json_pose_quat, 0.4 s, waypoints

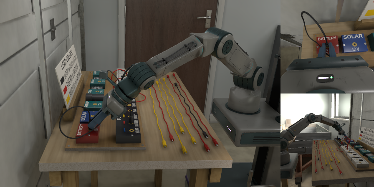R 753 401 842, 69 1 -72, 1 -100 0, 11. Base. Camera 672 1223 1266, -8 -93 -36, -100 7 3
{"arm": {"position": [0.753, 0.401, 0.842], "rotation": [0.002, -0.927, -0.006, -0.374], "gripper": 0.011}, "base": [0.000, 0.000, 0.000]}

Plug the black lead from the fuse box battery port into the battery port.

{"arm": {"position": [0.752, 0.400, 0.844], "rotation": [0.001, -0.928, -0.005, -0.373], "gripper": 0.022}}
